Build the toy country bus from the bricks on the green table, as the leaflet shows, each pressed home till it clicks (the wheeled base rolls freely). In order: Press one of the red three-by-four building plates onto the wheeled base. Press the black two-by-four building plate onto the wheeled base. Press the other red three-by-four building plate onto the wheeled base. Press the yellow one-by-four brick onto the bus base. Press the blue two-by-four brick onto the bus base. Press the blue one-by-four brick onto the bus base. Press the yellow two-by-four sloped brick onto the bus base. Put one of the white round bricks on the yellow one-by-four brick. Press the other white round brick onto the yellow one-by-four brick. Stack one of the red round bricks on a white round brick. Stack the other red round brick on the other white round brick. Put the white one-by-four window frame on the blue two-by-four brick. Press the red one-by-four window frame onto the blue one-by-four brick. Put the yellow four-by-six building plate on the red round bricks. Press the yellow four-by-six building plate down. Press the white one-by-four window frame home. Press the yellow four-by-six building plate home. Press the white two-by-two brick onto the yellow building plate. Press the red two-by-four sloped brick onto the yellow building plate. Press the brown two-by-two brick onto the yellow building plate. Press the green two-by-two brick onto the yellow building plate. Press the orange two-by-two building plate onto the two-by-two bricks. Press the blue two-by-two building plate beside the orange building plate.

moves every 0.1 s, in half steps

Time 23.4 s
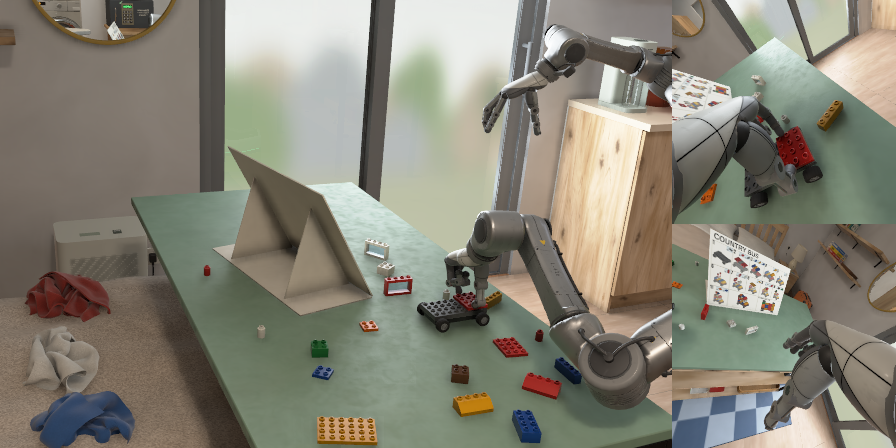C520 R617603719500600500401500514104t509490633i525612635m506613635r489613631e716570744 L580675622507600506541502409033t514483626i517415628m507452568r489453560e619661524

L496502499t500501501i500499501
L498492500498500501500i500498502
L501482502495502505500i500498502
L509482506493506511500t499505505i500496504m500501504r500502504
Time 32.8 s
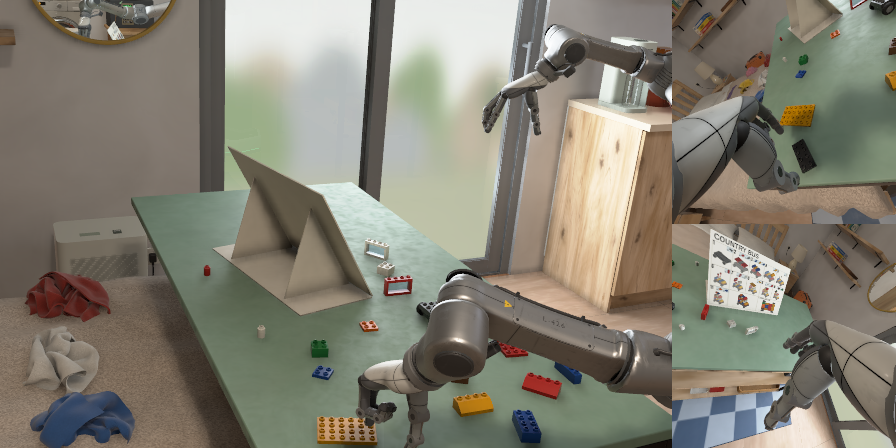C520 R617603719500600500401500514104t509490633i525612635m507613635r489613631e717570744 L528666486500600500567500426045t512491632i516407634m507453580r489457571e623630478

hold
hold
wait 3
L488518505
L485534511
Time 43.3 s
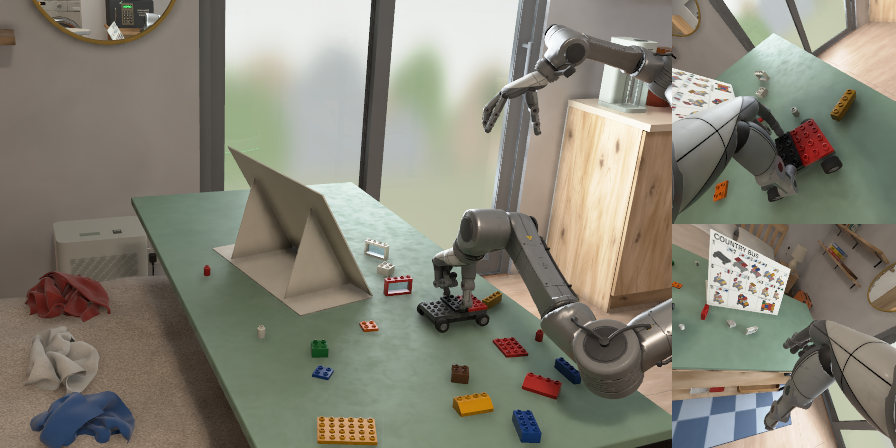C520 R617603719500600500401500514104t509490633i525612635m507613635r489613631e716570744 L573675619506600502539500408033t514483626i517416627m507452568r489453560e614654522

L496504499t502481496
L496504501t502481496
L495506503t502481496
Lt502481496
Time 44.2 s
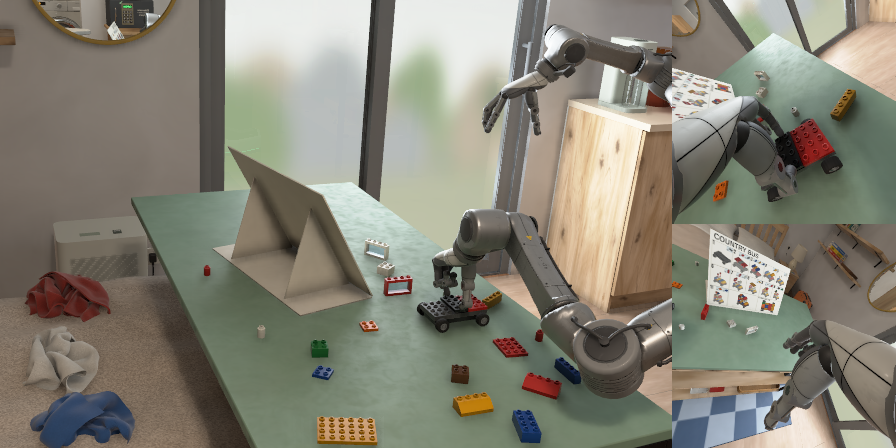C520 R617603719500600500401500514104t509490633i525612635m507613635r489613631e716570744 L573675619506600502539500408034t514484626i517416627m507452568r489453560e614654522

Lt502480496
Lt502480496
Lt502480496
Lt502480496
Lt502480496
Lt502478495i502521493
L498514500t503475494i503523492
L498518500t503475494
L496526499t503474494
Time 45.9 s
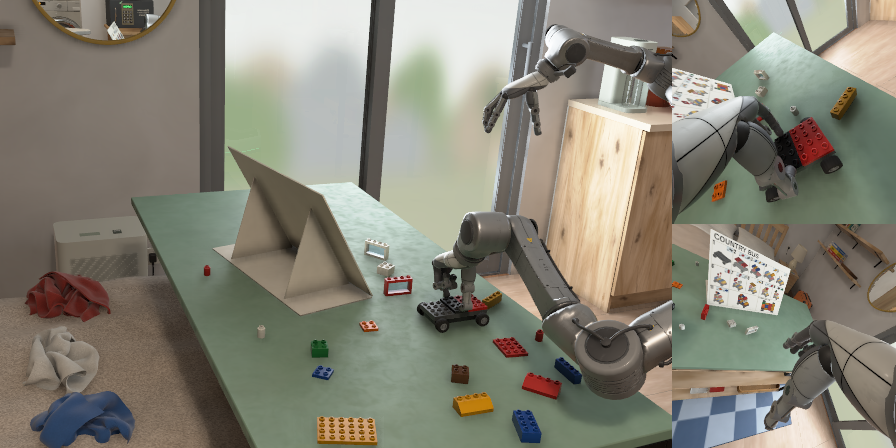C520 R617603719500600500401500514104t509490633i525612635m507613635r489613631e716570744 L573676619505600502539500408034t514485625i517417626m507452568r489453560e615655522

L497514497t502474496
L497508497t502474496
L499506498t502474495
L498506500t502475494
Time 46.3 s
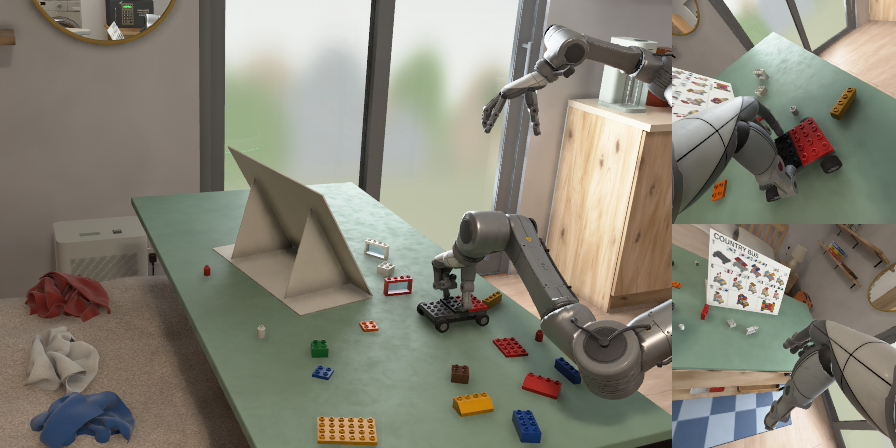C520 R617603719500600500401500514104t509490633i525612635m507613635r489613631e716570744 L573676619506600502539499408034t514484626i517416626m507452568r489453560e615654522

Lt502475494
Lt502475494
Lt502475494
Lt502475494
Lt502475494
Lt501481496i502518495
L496504499t500494499i500506499
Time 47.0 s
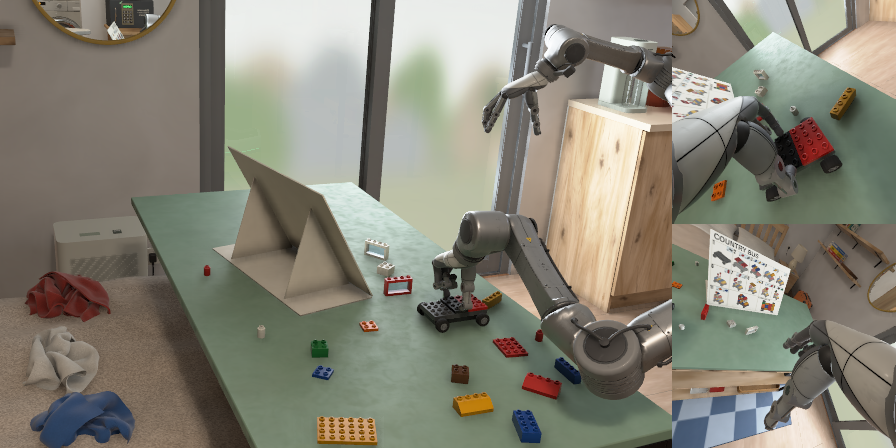C520 R617603719500600500401500514104t509490633i525612635m507613635r489613631e716570744 L573676619506600502539500408034t514484626i517416626m507452568r489453560e615654522

Lt500501500i500500501
Lt500501501i500499501
Lt499501502i500498502
hold
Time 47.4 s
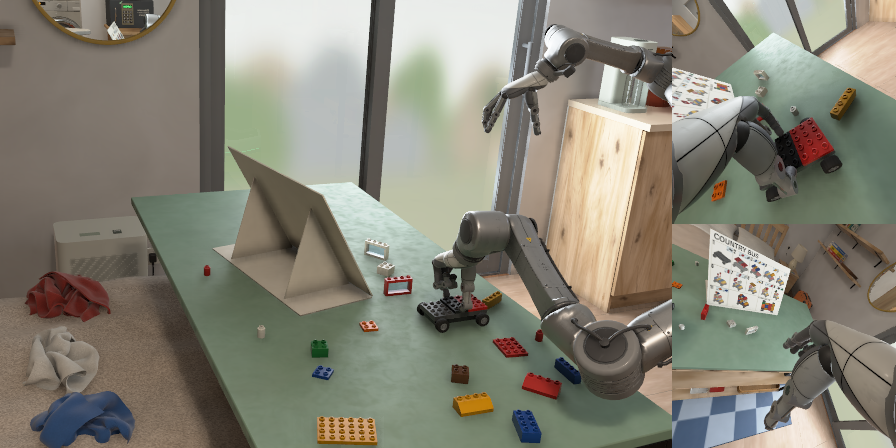C520 R617603719500600500401500514104t509490633i525612635m507613635r489613631e716570744 L573676619506600502539500408036t513485627i517415628m507452568r489453560e615654522

L498500500t499504503i500496504
L498482500500502500500t498510505i501495506m500501504r500501503
L498460501500506500500t499505504i500493505m500501507r500501506
L502440507500516502500i499496502m500501508r500501506
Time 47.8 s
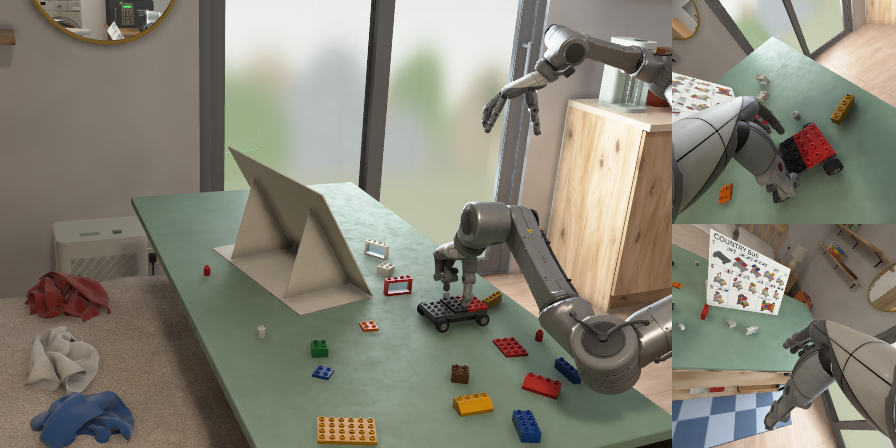C520 R617603719500600500401500514104t509490633i525612635m507613635r489613631e716570744 L573669619505600502536500407046t512492632i517407634m507453574r489455565e613652522

L511430515500528502500t500498500i499499500m500500507r500501506
L515426522500536502500t500499500r500502505
L517428525500536502500t500501500m500500503
L516440520500530500500t500501500r500501502
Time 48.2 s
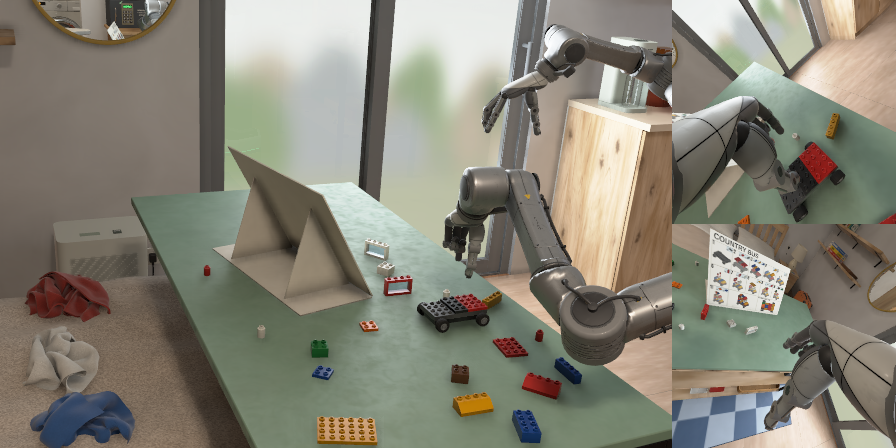C520 R617603719500600500401500514104t509490633i525612635m507613635r489613631e716570744 L577654624503600501512500401045t512491632i516407634m507453580r489457571e607641526

L513454516500522500500
L504476509500512500500
hold
hold
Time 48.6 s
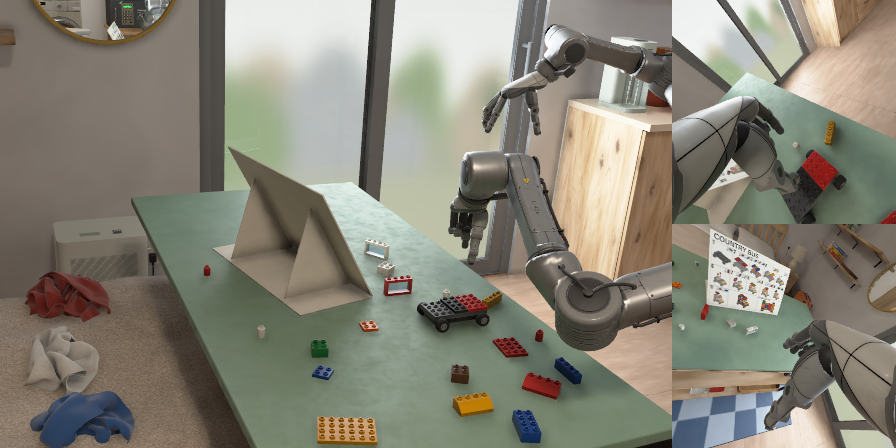C520 R617603719500600500401500514104t509490633i525612635m507613635r489613631e716570744 L579649625503600500504500400045t512491632i516407634m507453580r489457571e604637528

hold
B499499503
B497495513
B493490528
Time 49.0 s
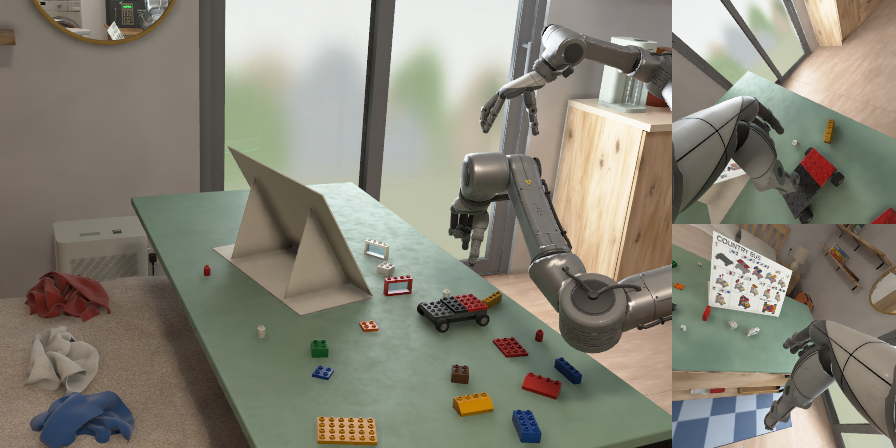C520 R615603717500600500401500512104t509490633i525612635m506613635r489613631e715570744 L579649623503600500507500400045t512491632i516407634m507453580r489457571e606637527

B489485542
B487481554
B485477564
B483474570
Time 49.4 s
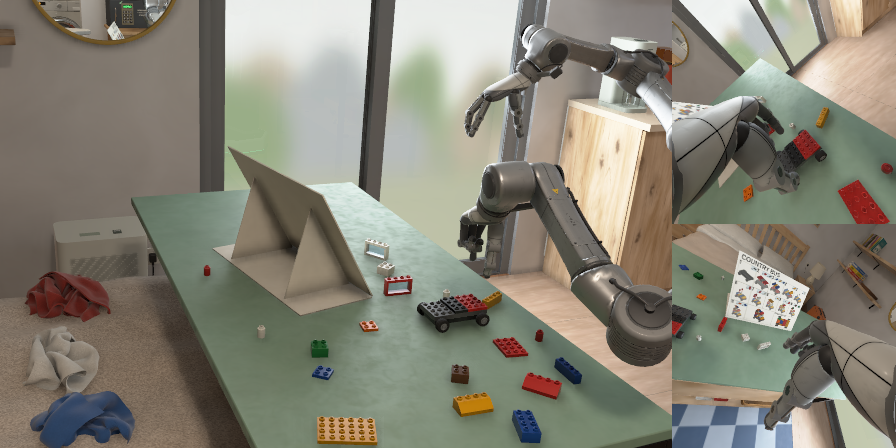C520 R602603705500600500400500495104t509490633i525612635m506613635r489613631e698570748 L583649606503600501524500403045t512491632i516407634m507453580r489457571e623637517

B482473573
L498502499 B483473574
B484474571
B485476565
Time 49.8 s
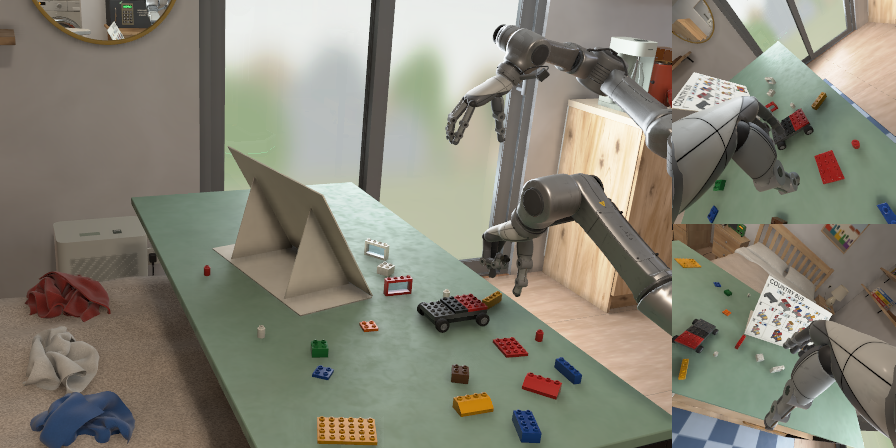C520 R589603687500600500403500474104t509490633i525612635m507613635r489613631e673570750 L591649586502600501544500410045t512491632i516407634m507453580r489457571e650637508

B487480555
B489484544
B492490530
B496495516
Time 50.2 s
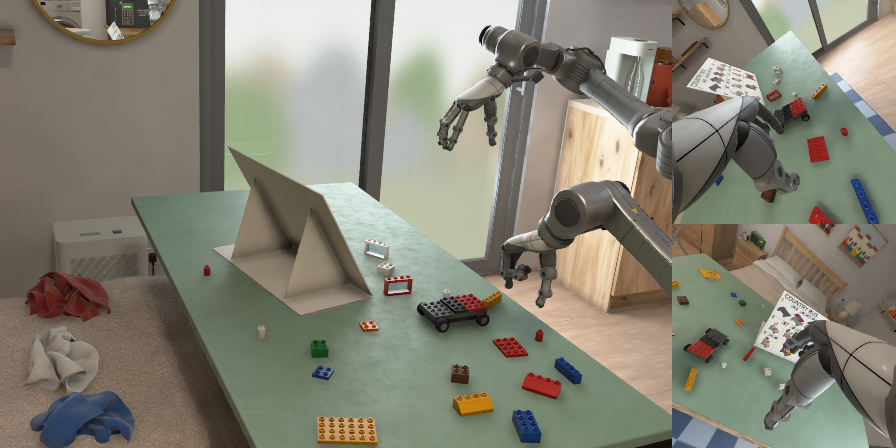C520 R584603677500600500407500463104t509490633i525612635m507613635r489613631e658570748 L597649577502600501553500415045t512491632i516407634m507453580r489457571e667637505

hold
hold
hold
hold
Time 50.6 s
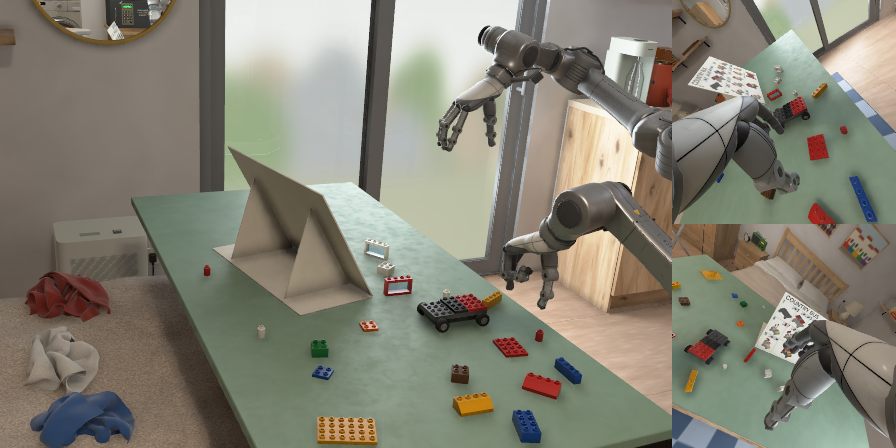C520 R583603676500600500407500463104t509490633i525612635m507613635r489613631e657570747 L597649576502600502554500416045t512491632i516407634m507453580r489457571e669637505

hold
hold
hold
R497502494 L499518504500508500500
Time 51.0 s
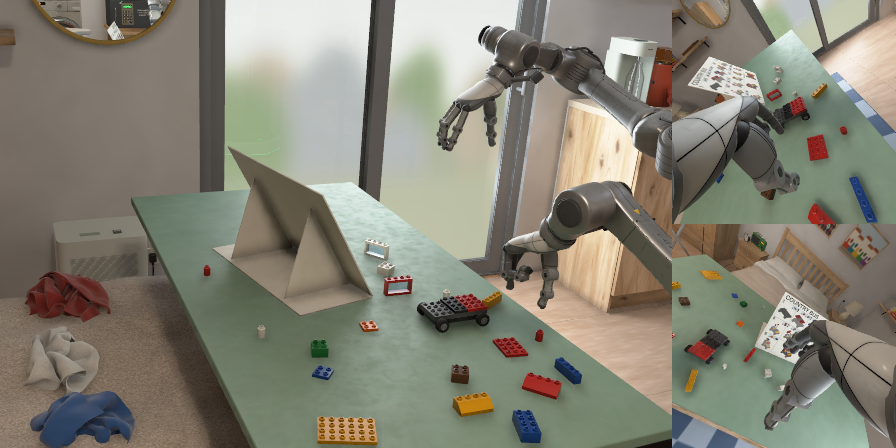C520 R583603676500600500407500463104t509490633i525612635m507613635r489613631e657570747 L598649576502600501554500416045t512491632i516407634m507453580r489457571e668637505

L500532514499516501500
L502546524499526501500
L503554528500532503500
L500556528500532503500
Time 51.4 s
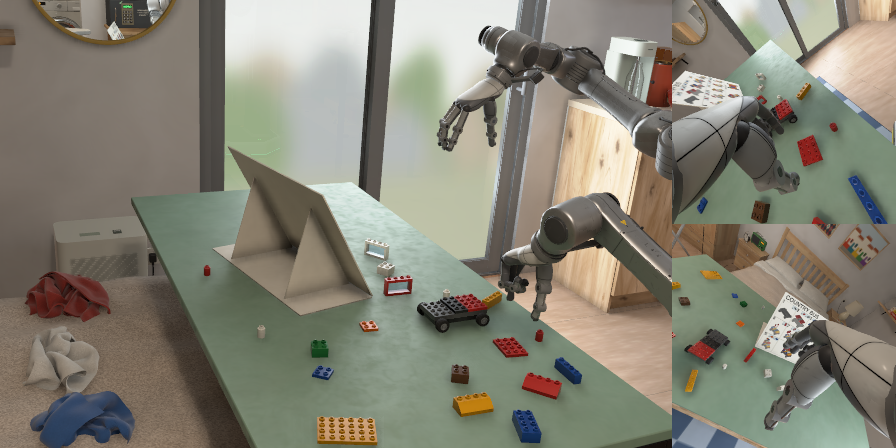C520 R584603676500600500407500463104t509490633i525612635m506613635r489613631e657570747 L598657581501600500539500408045t512491632i516407634m507453580r489457571e668640508

L502552527500530503500
L500542520500524500500
L500530514500516500500
L499518507500508500500
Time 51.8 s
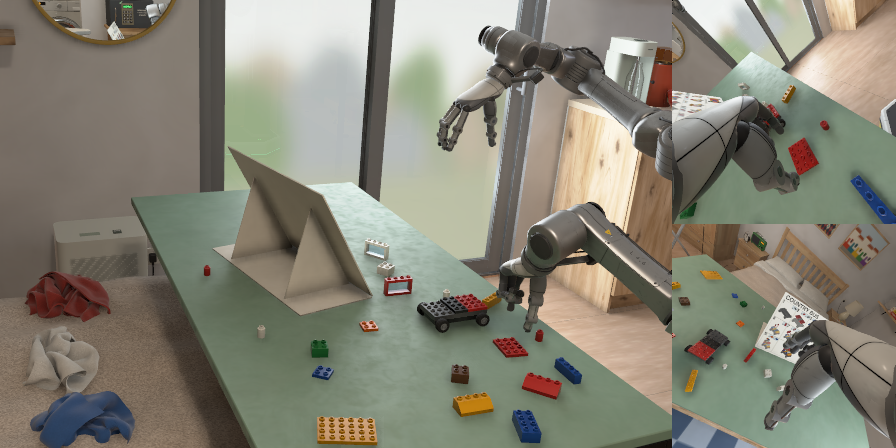C520 R583603676500600500407500463104t509490633i525612635m507613635r489613631e657570747 L599666586500600500521500402045t512491632i516407634m507453580r489457571e666642512

L497508500
hold
hold
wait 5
L499516507
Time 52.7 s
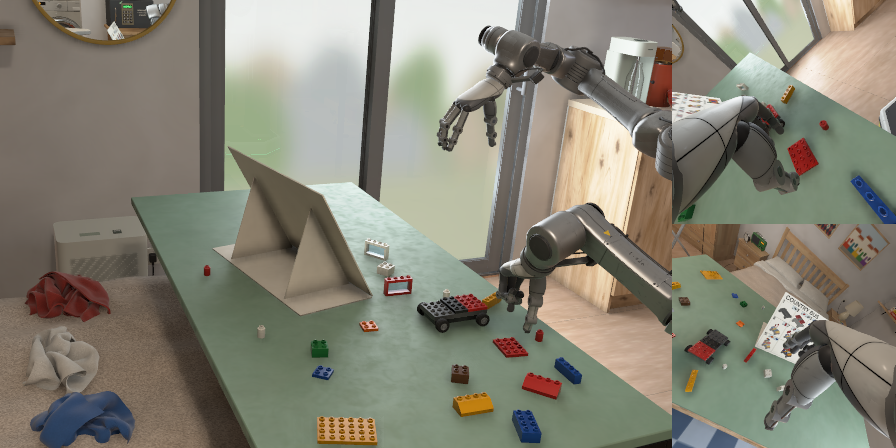C520 R584603676500600500407500463104t509490633i525612635m507613635r489613631e657570747 L599666586500600500521500402045t512491632i516407634m507453580r489457571e666642513

L502532516500498500500
L502550516500496500500
L500560511501496501500
L499562507
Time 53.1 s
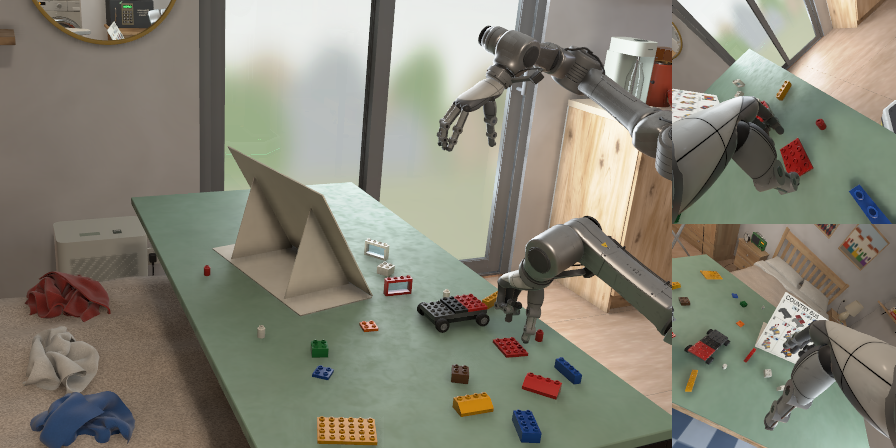C520 R584603676500600500407500463104t509490633i525612635m506613635r489613631e657570747 L600673589500600500523500403045t512491632i516407634m507453580r489457571e668647514

L499556501500498500500
L497544497
L497530497
L496516499
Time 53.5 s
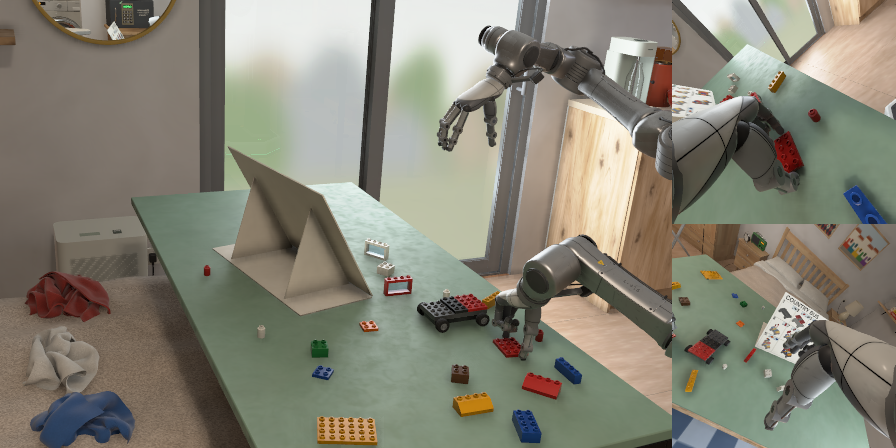C520 R584603676500600500407500463104t509490633i525612635m507613635r489613631e657570747 L600683590500600500524500403045t512491632i516407634m507453580r489457571e670651516

L497514497
L497514497500500500500
Li500499500
hold
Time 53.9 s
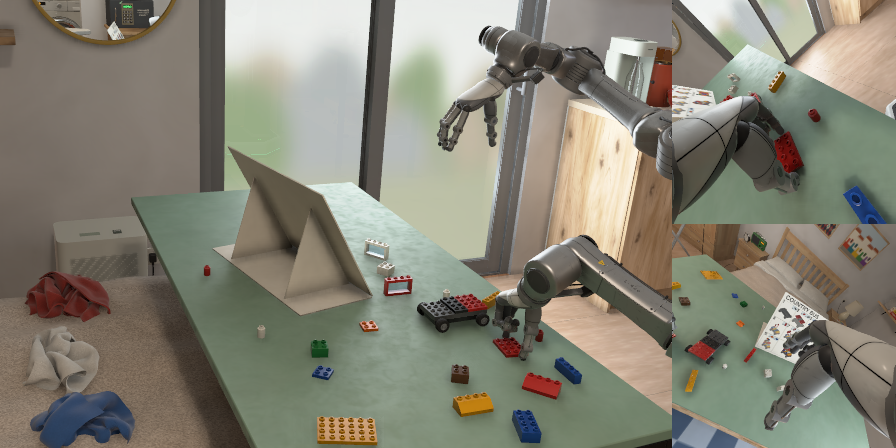C520 R584603676500600500407500463104t509490633i525612635m507613635r489613631e657570747 L600683590500600500524500403045t512492632i516408634m507453580r489457571e670651516

hold
Lt501496497i500503497
Lt501495495i500505495
Lt502494495i500505495
Lt502495495i500504495
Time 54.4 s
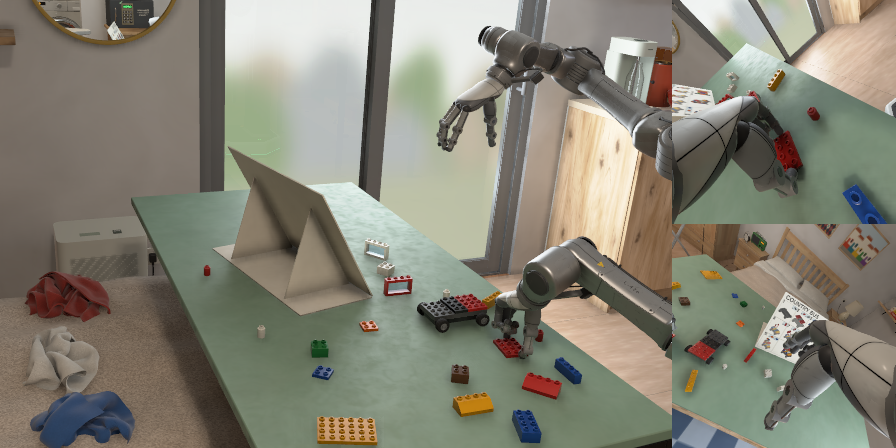C520 R583603676500600500407500463104t509490633i525612635m507613635r489613631e657570747 L600684590500600500524500403038t513487627i516412628m507453580r489457571e670652516

Lt500495499i500503500
Lt500495501i501506501m500500498r500500498
Lt500495501i501508500m500500497
Lt500494499m500500497r500499497
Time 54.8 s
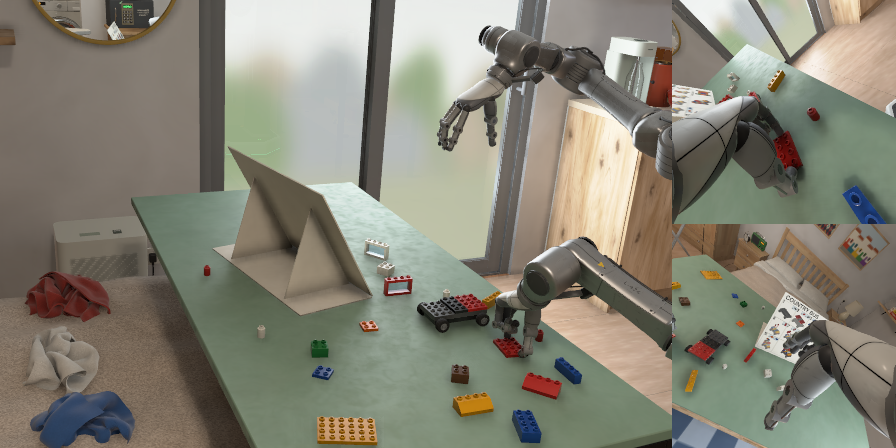C520 R584603676500600500407500463104t509490633i525612635m507613635r489613631e657570747 L600684590500600500524500403036t513486627i517414628m507453578r489457569e671652516

Lt500494499m500500498
Lt500494499i500506499
Lt500494499m500500499r500500499
L497504497
L497502497
L497500497t500494500
L497498497
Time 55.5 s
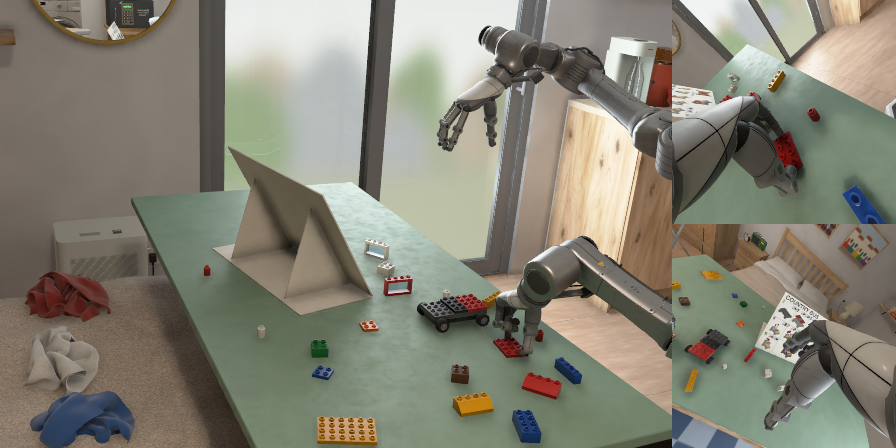C520 R584603676500600500407500463104t509490633i525612635m507613635r489613631e657570747 L600684590500600500524500403033t514484626i516416628m507453576r489456567e671652516

L496494499t500495499i501505499
L496484499t500494499i501506499m500500499r500500499
L497474497t500493499i501507499m500500498
L497470497t501491499i501508498r500499498
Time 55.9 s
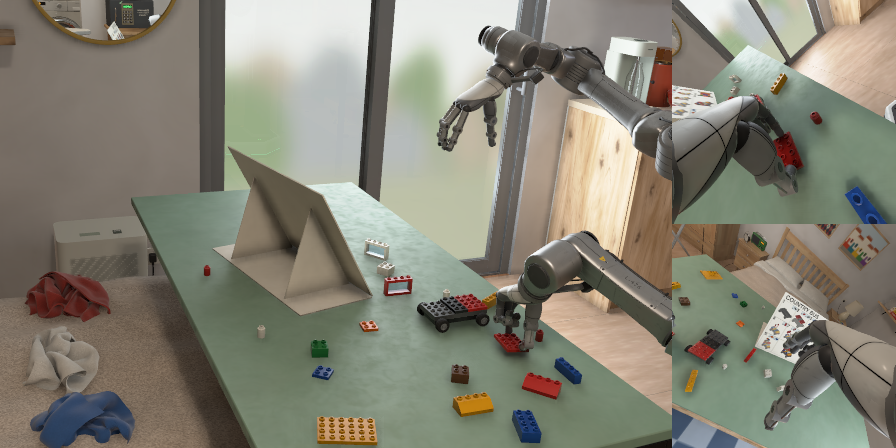C520 R583603676500600500407500463104t509490633i525612635m507613635r489613631e657570747 L600681590500600500524500403033t514484626i517416628m507453575r489456567e670650515

L496472499t501490498i501509498m500499498
L497482497t501490498
L497494497t501489498i501511497r500500499
Lt501488498i501512497m500500499r500500498
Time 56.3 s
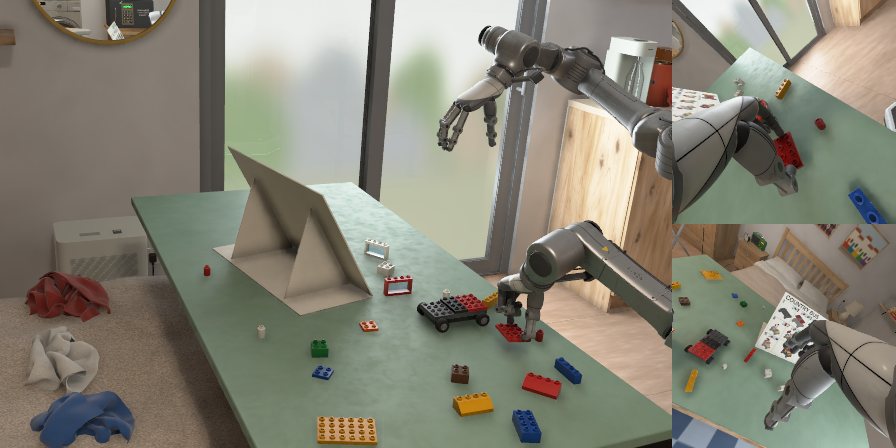C520 R584603676500600500407500463104t509490633i525612635m507613635r489613631e657570747 L600675590500600500524500403033t514483626i517416628m507452573r489455565e669648514

Lt501487497i501513496m500500498
Lt501486497i501514496
L496494499t501485497m500500498r500499499
L496476499t501484497i502516496
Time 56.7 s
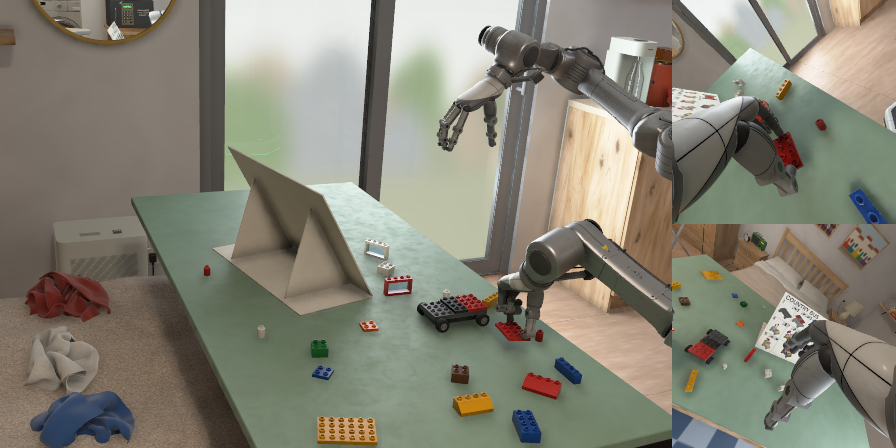C520 R584603676500600500407500463104t509490633i525612635m507613635r489613631e657570747 L600674590500600500524500403033t514483626i516416627m507452570r489454563e668648514

L482466502501498499500t501483496r500499499
L456464508501492496500t501482496i502517495m500499499r500500499
L434470514503488494500t501481496i502518495r500500498
L424478518503488494500t501481496m500500498
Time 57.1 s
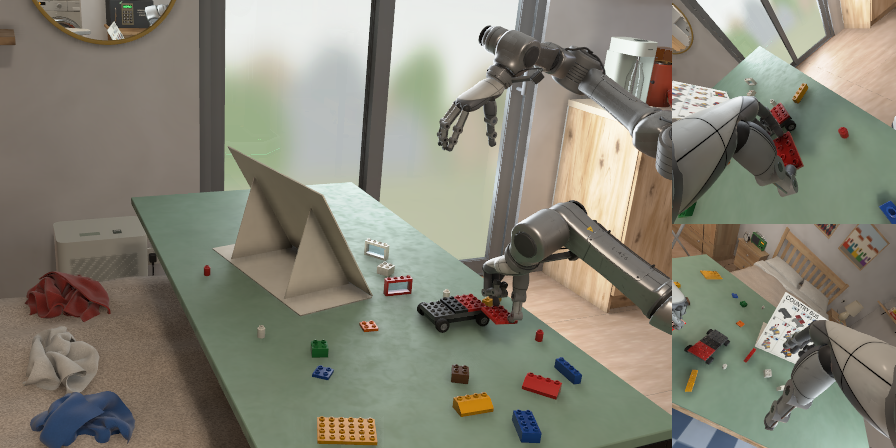C520 R584603676500600500407500463104t509490633i525612635m506613635r489613631e657570747 L591666592503600502530501405034t514483626i516416627m507451569r489454561e662641519

L428484517501490496500t501481496
L438488512501490499500t501481496m500500499
L458494506501492499500t501481496
L479500502t501481496r500499500
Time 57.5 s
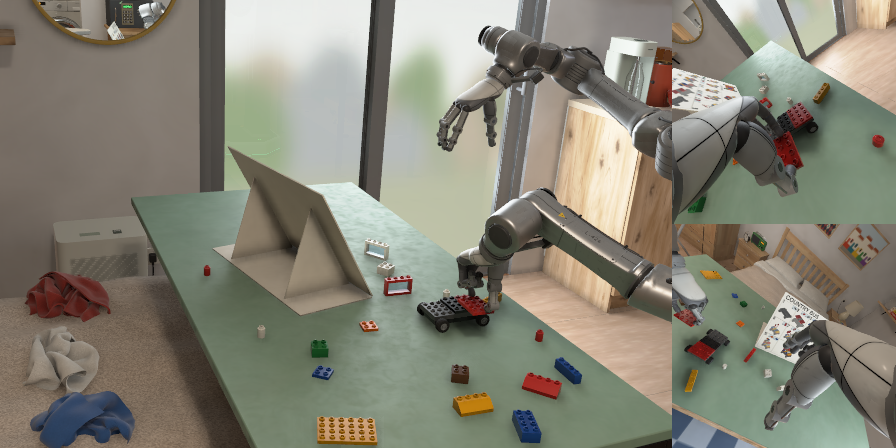C520 R583603676500600500407500463104t509490633i525612635m507613635r489613631e657570747 L581664595506600503535501406033t514483626i516416627m507452568r489454560e656634528

Lt501481496
L496504499500500503500t501481496
Lt501481496
Lt501481496
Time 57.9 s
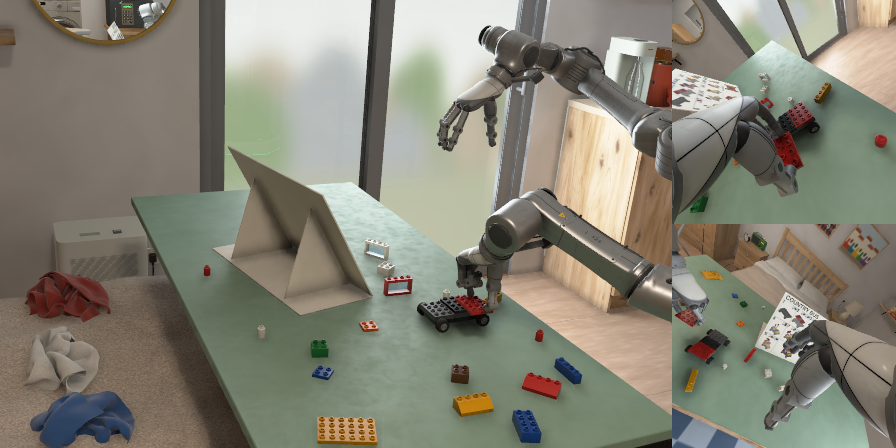C520 R584603676500600500407500463104t509490633i525612635m507613635r489613631e657570747 L580664595504600503535501406033t514483626i516416627m507452568r489453560e656634528

Lt501481496 B501496500
Lt501481496 B502485499
Lt502481496 B504471497
L492504506t502481496 B505463496
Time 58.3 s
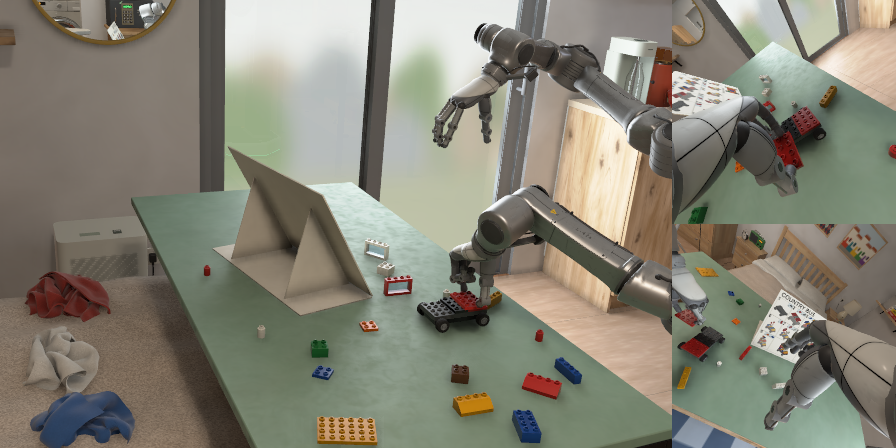C520 R580603683500600501407500463104t509490633i525612635m507613635r489613631e654570753 L577664603504600503535502406033t514483626i516416627m507452568r489453560e652634534

Lt502481496 B506463496
Lt502481496 B504472497
Lt502481496 B502487499
Lt502481496
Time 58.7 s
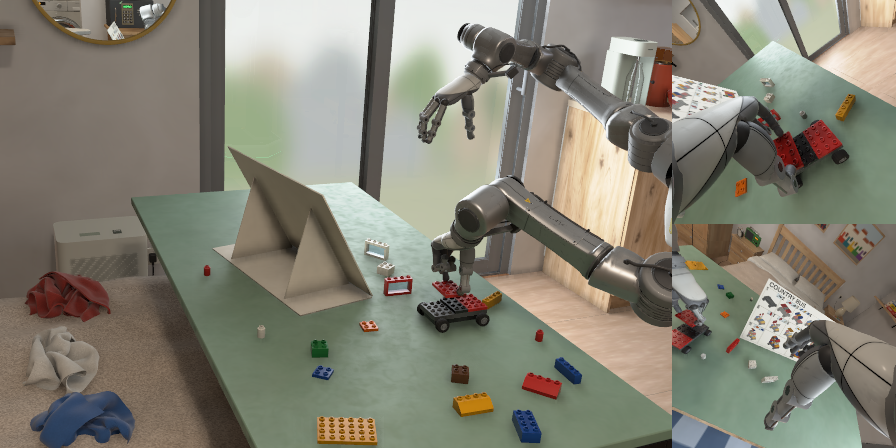C520 R575604694501600500407500464104t509490633i525612635m506613635r489613631e649570764 L571664613505600502534501406033t514483626i516416627m507452568r489453560e646634544

Lt502481496
Lt502481496
Lt502481496
Lt502481496
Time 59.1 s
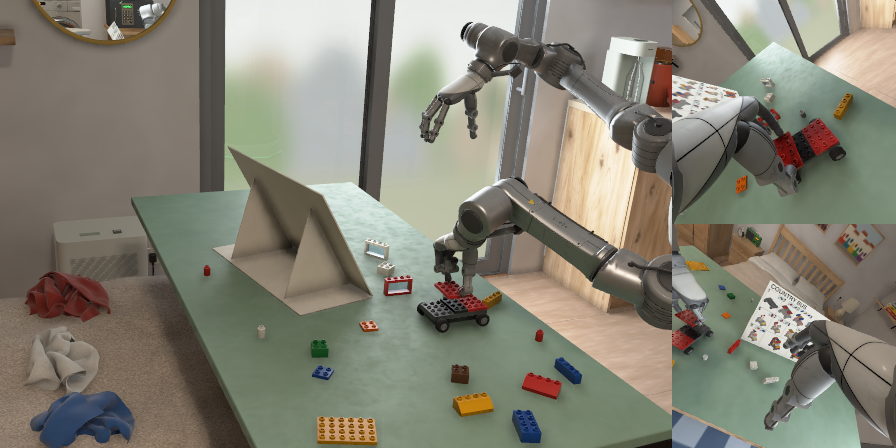C520 R575603693500600500407500464104t509490633i525612635m506613635r489613631e650570764 L571664613505600503534501406033t514483626i516416627m507452568r489453560e646634544

Lt502481496
Lt502481496
Lt502481496
Lt502481496
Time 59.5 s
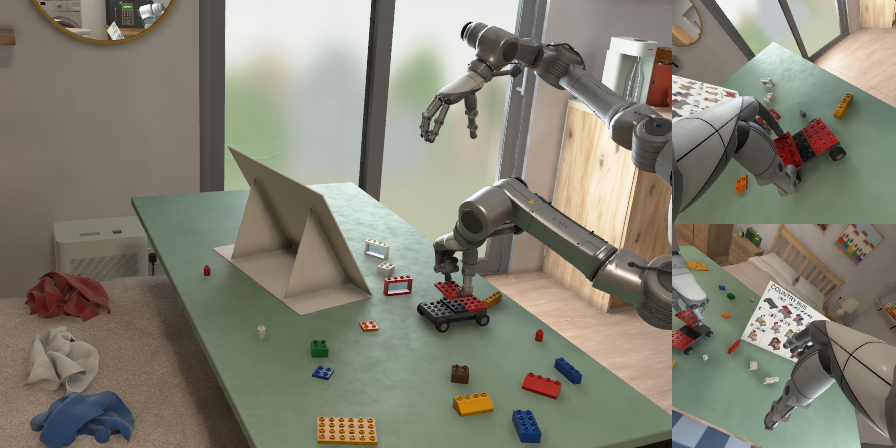C520 R575603693500600500407500464104t509490633i525612635m507613635r489613631e649570764 L571664612504600503534501406033t514483626i516416627m507452568r489453560e646634544

Lt502481496
R497502497 L489512503501498499500t502481496
L473526511501494499500t502481496
L466536515501492496500t502481496
